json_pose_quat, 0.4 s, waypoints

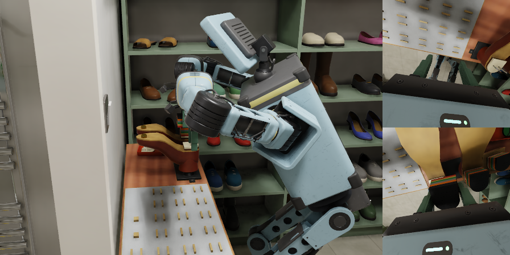R 431 -41 224, 1 -1 -100, 27 -96 1, 55. L 360 190 227, 1 -1 -100, 28 -96 1, 65. Base. Camera 170 1432 723, 15 -93 -33, -99 -16 0
{"right": {"position": [0.431, -0.041, 0.224], "rotation": [0.003, 0.991, 0.135, 0.004], "gripper": 0.055}, "left": {"position": [0.360, 0.190, 0.227], "rotation": [0.004, 0.990, 0.143, 0.003], "gripper": 0.065}, "base": [0.000, 0.000, 0.000]}

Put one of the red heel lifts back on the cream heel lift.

{"right": {"position": [0.401, -0.015, 0.204], "rotation": [0.003, 0.990, 0.141, 0.003], "gripper": 0.045}, "left": {"position": [0.360, 0.190, 0.226], "rotation": [0.005, 0.990, 0.143, 0.003]}}
